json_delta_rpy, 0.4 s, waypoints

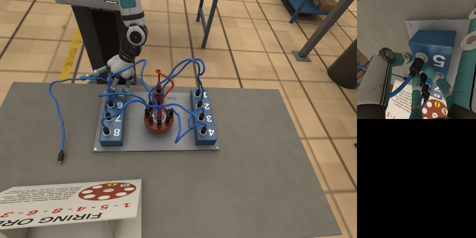R 479 168 893, 28 -42 -86, 83 56 0, 33, tips 0 -25 146, 113 -37 129, 14 20 146, -15 20 147, -110 -35 132. Base. Camera 1021 379 1537, -54 9 -84, -2 99 12

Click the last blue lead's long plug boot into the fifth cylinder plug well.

{"arm": {"position": {"x": 0.1, "y": -0.1, "z": 0.0}, "grip": 0.08, "thumb": {"thumb_x": 0.0, "thumb_y": 11.6, "thumb_z": 0.6}, "index": {"index_x": -0.1, "index_y": -0.1, "index_z": 0.2}, "middle": {"middle_x": -6.4, "middle_y": -8.8, "middle_z": 0.6}, "ring": {"ring_x": 7.4, "ring_y": -9.8, "ring_z": 0.2}, "little": {"little_x": -3.1, "little_y": -1.1, "little_z": -3.3}}}
